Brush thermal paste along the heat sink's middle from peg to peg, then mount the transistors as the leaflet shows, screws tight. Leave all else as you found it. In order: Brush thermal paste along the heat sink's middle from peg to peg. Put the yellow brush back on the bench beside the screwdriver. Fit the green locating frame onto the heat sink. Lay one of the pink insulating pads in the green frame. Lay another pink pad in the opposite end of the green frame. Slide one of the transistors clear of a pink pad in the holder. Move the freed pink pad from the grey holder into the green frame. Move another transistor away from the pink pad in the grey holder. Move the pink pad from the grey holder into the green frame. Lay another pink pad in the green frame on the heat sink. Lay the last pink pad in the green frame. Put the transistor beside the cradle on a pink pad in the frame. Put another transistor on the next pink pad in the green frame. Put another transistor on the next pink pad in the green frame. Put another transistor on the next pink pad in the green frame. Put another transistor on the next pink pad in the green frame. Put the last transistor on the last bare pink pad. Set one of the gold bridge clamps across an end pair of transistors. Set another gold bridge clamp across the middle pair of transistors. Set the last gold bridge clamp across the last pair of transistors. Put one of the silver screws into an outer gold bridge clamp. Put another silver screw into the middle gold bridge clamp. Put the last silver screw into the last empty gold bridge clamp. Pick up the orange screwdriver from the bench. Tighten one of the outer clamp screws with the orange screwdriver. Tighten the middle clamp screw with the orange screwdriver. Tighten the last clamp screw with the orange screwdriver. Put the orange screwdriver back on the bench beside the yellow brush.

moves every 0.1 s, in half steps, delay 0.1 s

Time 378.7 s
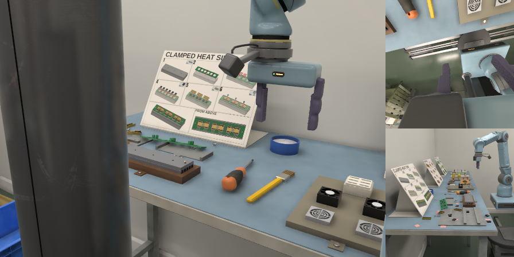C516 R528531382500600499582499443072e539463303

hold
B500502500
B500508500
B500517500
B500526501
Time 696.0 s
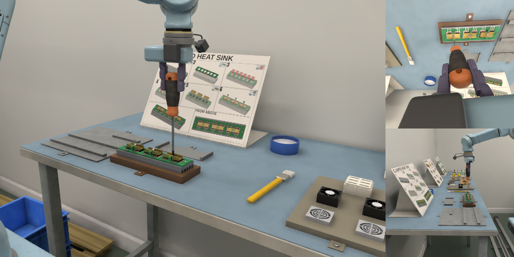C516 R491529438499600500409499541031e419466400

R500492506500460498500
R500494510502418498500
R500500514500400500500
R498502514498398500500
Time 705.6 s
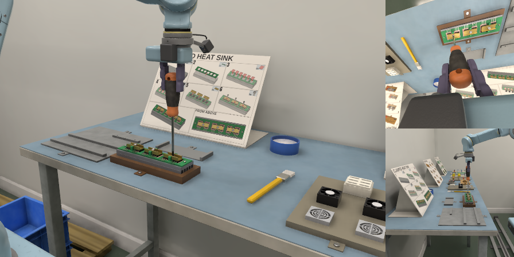C516 R490529437500600500418500557031e418465400

R502502502500492500500
R502500504500482500500
R502490502500484500500
R498478502500488498500
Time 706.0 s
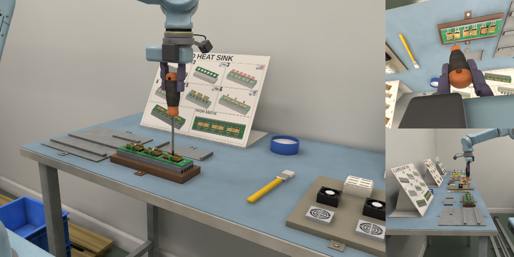C516 R491529437500600500413499549031e418466400

R498476506500472500500
R496484510500448500500
R496494514500422500500
R492496518500402500500
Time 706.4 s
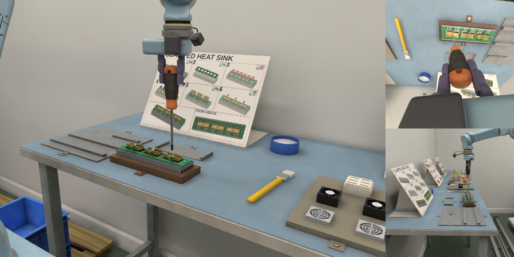C516 R490525439500600500401500513031e418465400

R488500522498396500500
R482500520498394498500
R480500514500394498500
R482500514500394500500
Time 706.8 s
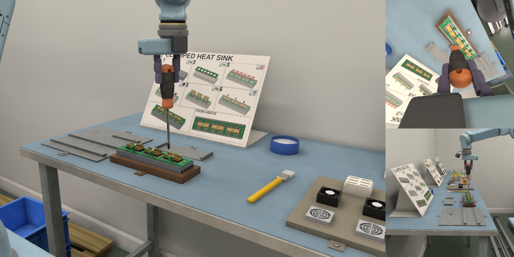C516 R486525443500600500421500438031e417465399

R480500516498392500500
R480500514498394500500
R478498506500394500500
R480500504500394500500
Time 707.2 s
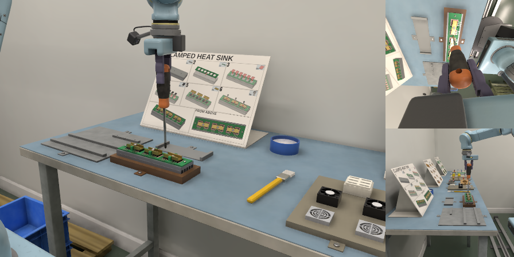C516 R482525446499600500491500400031e416465398

R476500500500394498500
R478500502498398498500
R480498500498398498500
R486500496500398500500
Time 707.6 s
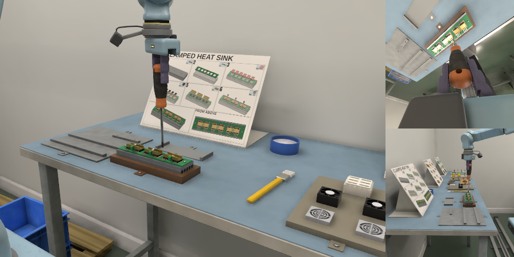C516 R477525446500600499564499423031e413464396

R486500494500400500500
R486500494500404498500
R488500494500402498500
R494498492500402500500
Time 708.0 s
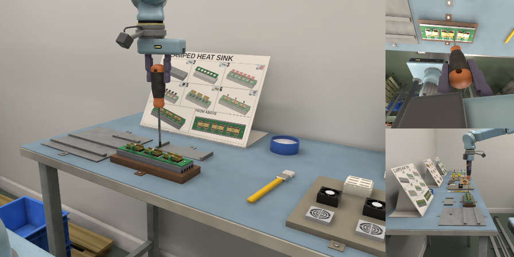C516 R474525445501600500599499487031e410463394

R496500492500402500500
R498500494500404500500
R498500496500404498500
R500500498500402498500
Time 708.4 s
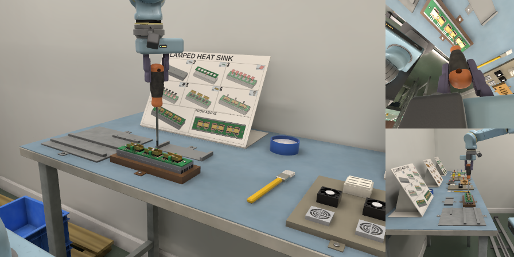C516 R474525443500600501582500557031e410463393

R502498498500402500500
R504502504498404500500
R504506504500408500500
R502506504500436500500
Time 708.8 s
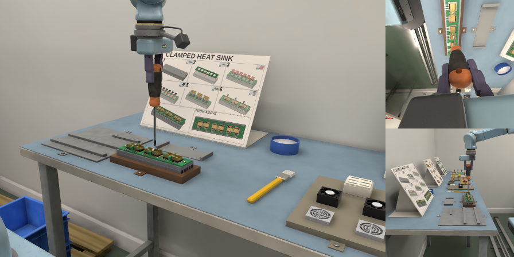C516 R474526444500600500524500597031e411463393

R502506500500464500500
R502504500500484500500e506500494
hold
hold
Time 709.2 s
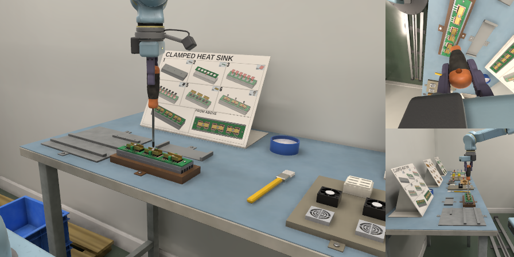C516 R475527444499600500507500600031e412463392

R498498502
hold
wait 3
R500502498
R500504496
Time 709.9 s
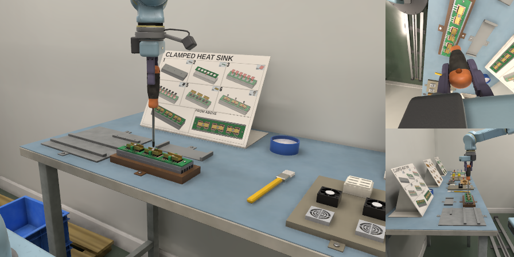C516 R475526444500600500508500600031e412463392

R500506496
R500506498
R500506500
R500506500500506500500
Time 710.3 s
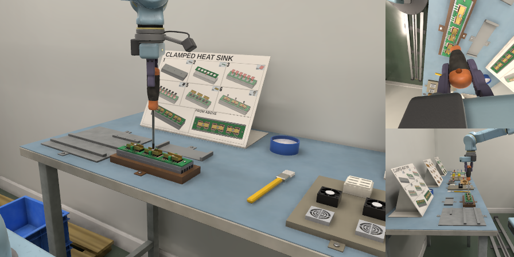C516 R475528443500600501508499600031e412463392

R494504498500538500500
R488504500500574500500
R486504504498592500500
R490502506498594502500
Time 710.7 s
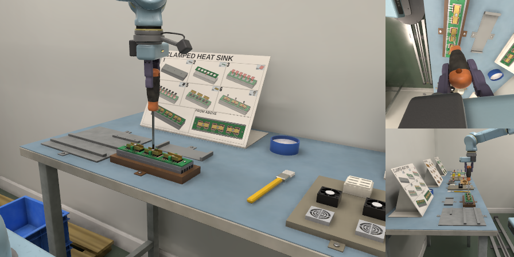C516 R473528443500600501544499590031e410463392

R490504506500594502500
R488504508500594500500
R492504512498592500500
R496504512500594502500
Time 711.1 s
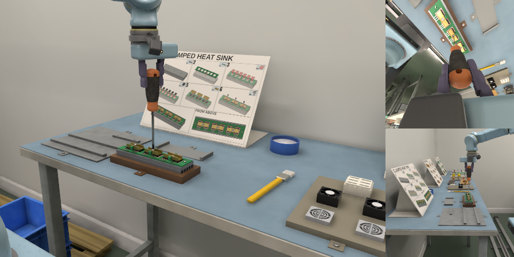C516 R471528445501600501592499539031e409462393

R498504512500594502500
R500504512500588502500
R502504506500554502500
R500506502500520500500
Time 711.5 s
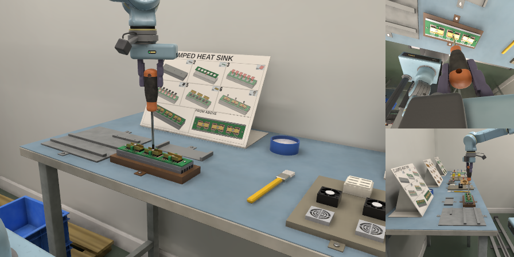C516 R470528448500600500597500475031e410463394

hold
hold
R504504504500538502500
R504506510500578502500
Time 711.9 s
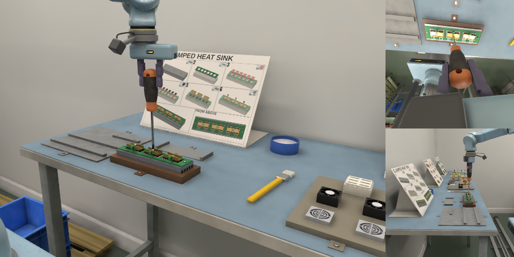C516 R470528448501600501595499468031e410463394

R506506512500594502500
R506506512500598500500
R512506510500598502500
R514506508500600502500
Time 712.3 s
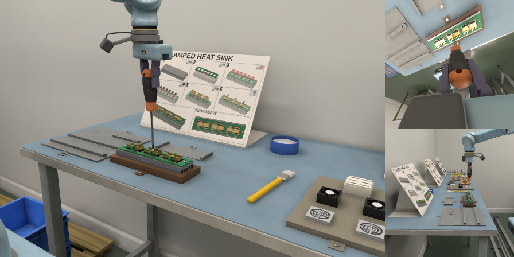C516 R471528450501600500551499414031e411463396

R516506506500600502500
R514506502500600500500
R514506500500600500500
R514506496500602500500
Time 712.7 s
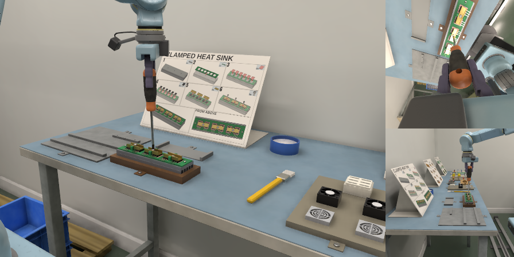C516 R474528451500600499478499402031e413464399

R514506494500602500500
R512506490500602500500
R510506488500602500500
R508506486500602500500
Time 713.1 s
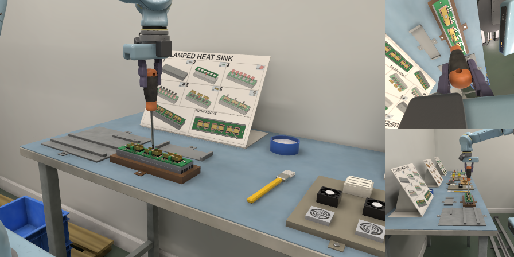C516 R477528450500600500416500446031e413464399

R508506484500602502500
R504506486498604502500
R498506488498582500500
R498506494498538500500
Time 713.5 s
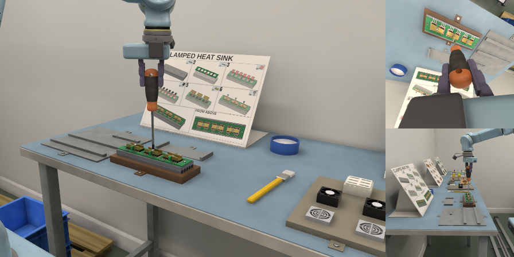C516 R478528447499600500402499519031e412464399

R502506496
hold
hold
R500498500498500500500
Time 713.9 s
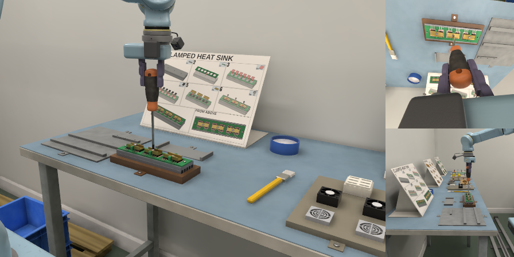C516 R478528446499600501404499528031e412464399

R500490502498494500500
R496490508498456498500
R496496514498418498500
R496500516498402500500
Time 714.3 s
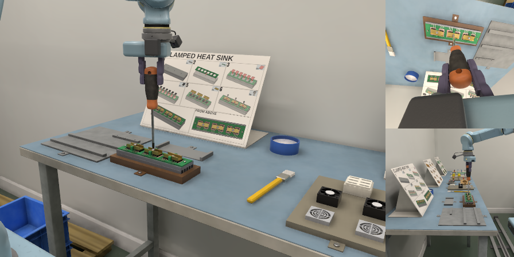C516 R478527447500600500400500506031e413464399

R496502510500398500500
R492502508500396500500
R490500510498398500500
R490500510498398500500
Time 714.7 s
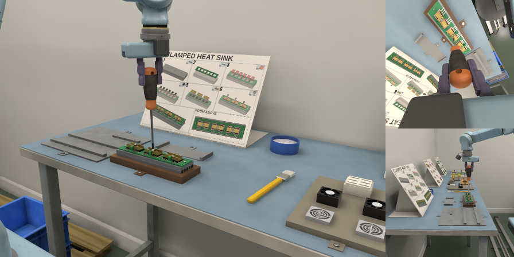C516 R476527450500600500424500435031e413464399

R488500504500396500500e500498488
R486500500500398500500
R488500498500400500500
R486500496500400498500
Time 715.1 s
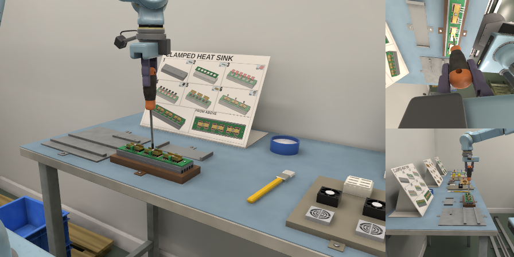C516 R474527451500600500492500400031e413464397

R488500494500402498500
R490500496498402500500
R492500492498402500500
R490500488500402498500
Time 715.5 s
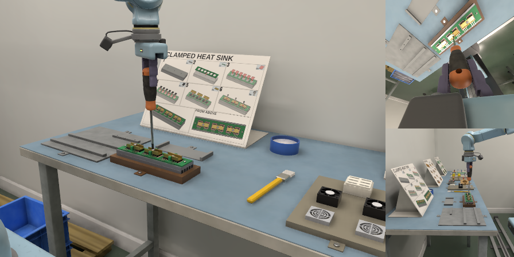C516 R471528450500600499561500421031e411463395

R494500486500404498500
R500500488500406500500
R502500488500406500500
R500498486500406498500
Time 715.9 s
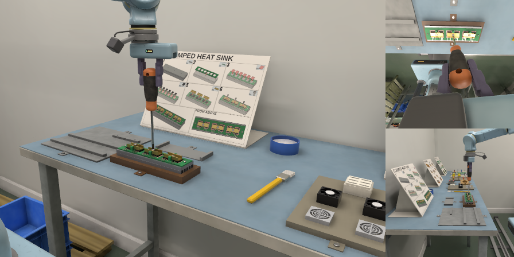C516 R471528447500600500598500482031e409463394

R502498488500406498500
R508498488500406500500
R510500492498404500500
R508500492500404498500
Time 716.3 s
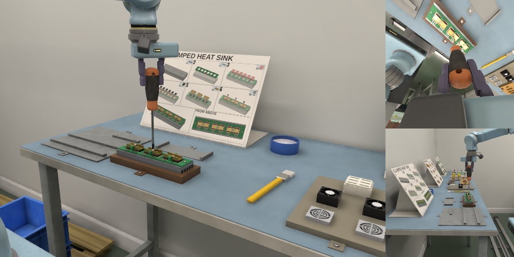C516 R472527444500600501586500550031e409462393

R508500494500406498500
R514500496500406500500
R514500498500406500500
R510504498500428500500
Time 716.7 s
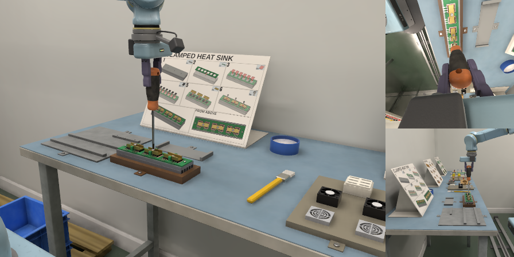C516 R474528443500600501531500595031e411463393

R504508500500466500500
R498510500500512500500
R490508498500558500500
R486508502498586500500
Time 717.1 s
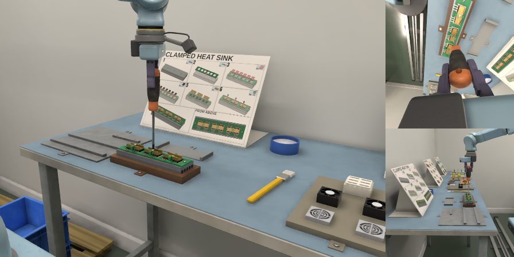C516 R474528443500600501520499598031e410463393

R488506506498594502500
R488506508498596502500
R488506508500598502500
R492506510500596502500
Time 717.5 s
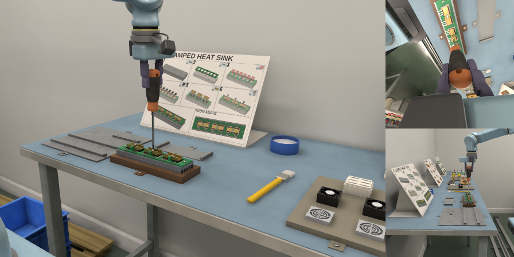C516 R471528444501600501578499563031e409462393

R492506512500598502500
R496506512500596502500
R498506514500598502500
R500506514500598502500
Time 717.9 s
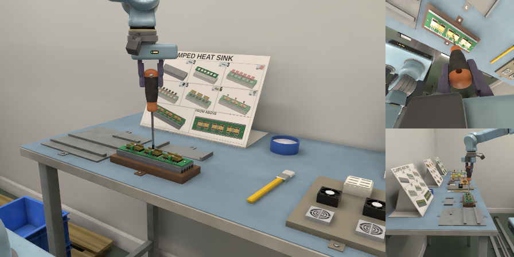C516 R470528447501600500600499496031e409463394

R502506514500596502500
R506506510502596502500
R508506510502598502500
R510506512500600502500
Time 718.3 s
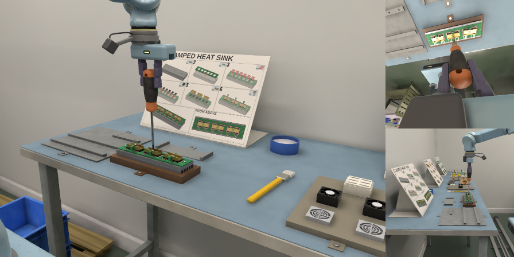C516 R471528449501600500572500431031e410463396

R512506510500600502500
R510506506502600500500e514504504
R512506502502602500500
R516506500502604502500
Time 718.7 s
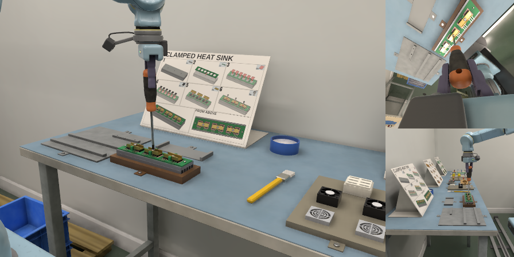C516 R473528451501600500506499400031e413464397

R516506500500604502500
R514506496500606500500
R512506494500606500500
R512506492500604500500
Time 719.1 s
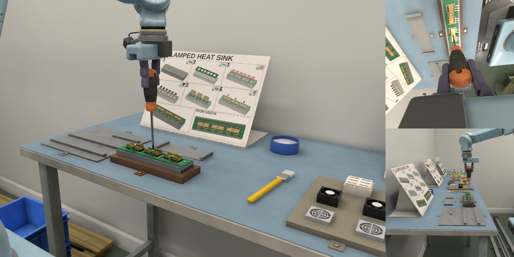C516 R476528450500600500434500425031e414464399

R510506490500604500500
R506506484502606500500
R504506482502604500500
R504508486500596502500
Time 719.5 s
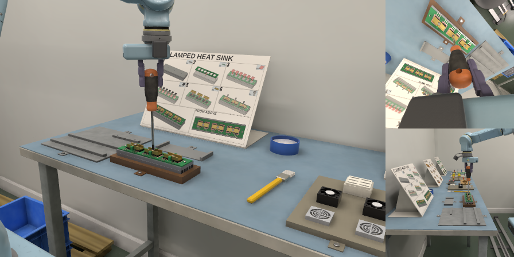C516 R478528448500600501400500492031e413464399

R498506492498562500500
R500506498498524500500
hold
hold
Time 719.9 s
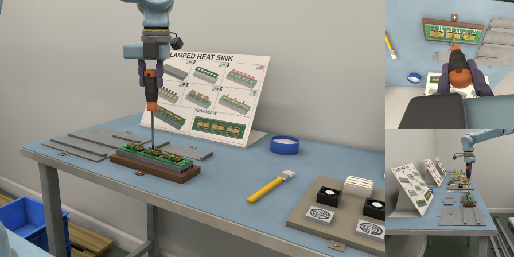C516 R478528447499600500404499528031e413464399

R498498500
R500492504498496500500
R496490508498460498500
R496496510500420498500
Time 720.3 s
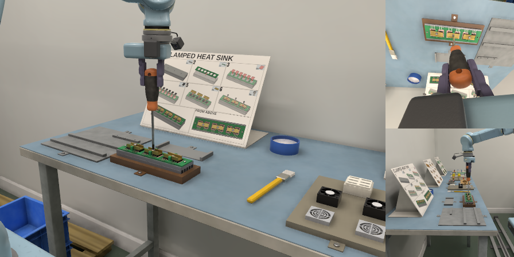C516 R478527447499600499403500523031e413464399

R498500512500400500500
R496502512498398500500
R492502512498398500500
R490500508500396500500
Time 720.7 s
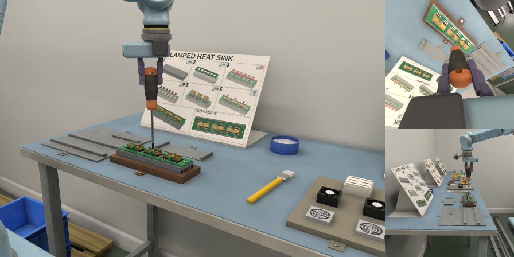C516 R477528450500600499412500452031e413464399

R490500506500398500500
R488500502500398500500
R488500504498398500500
R484500502498400498500
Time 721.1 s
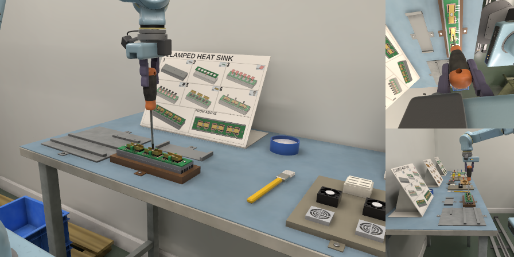C516 R475528451500600500471500404031e413464398

R484500496500400498500
R490500492500402500500
R490500494498402500500
R492500490500402500500
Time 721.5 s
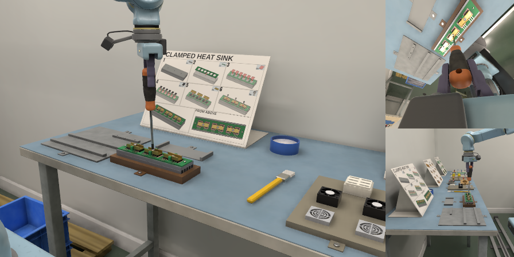C516 R472528450500600500545499411031e411463396

R494498488500402500500
R498500488500404500500
R496500488500406498500
R498500486500408498500
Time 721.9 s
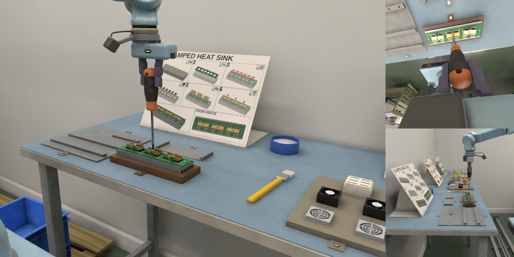C516 R471528448500600500593500464031e409463394

R500500486500408498500
R504500488500406498500
R506498492498404498500
R510498494498406500500
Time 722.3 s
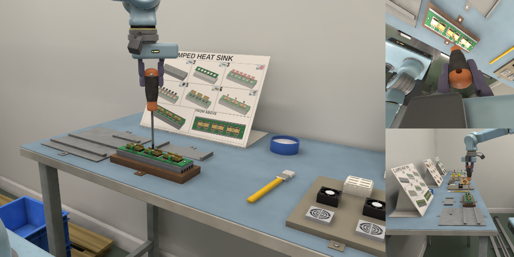C516 R471528445501600501594499534031e409462393

R510500492500406500500
R510500492500406500500
R512500496500404500500
R514500498500404500500
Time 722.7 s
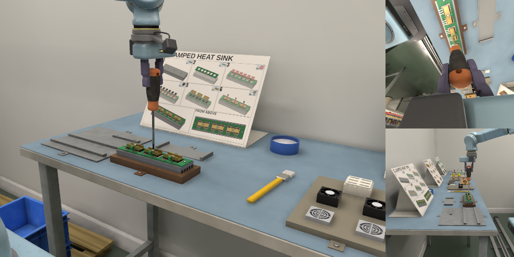C516 R473528444500600500548500588031e410463393

R510504498500428500500
R504508500500466500500
R498510500500512500500
R490508498500560500500
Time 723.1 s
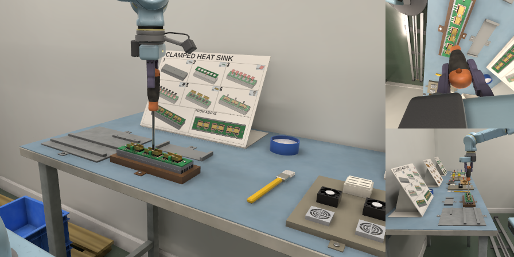C516 R475528443499600501510499599031e411463393

R486508500500586500500
R484506506498596500500
R488506508498596502500
R490506508500598502500
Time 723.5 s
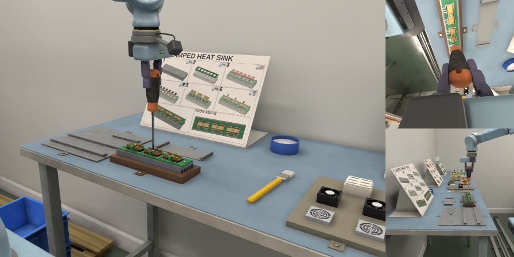C516 R472528444501600501567499575031e409462393

R492506510500596502500
R494506512500596502500
R496506514500596502500
R498506510502596502500
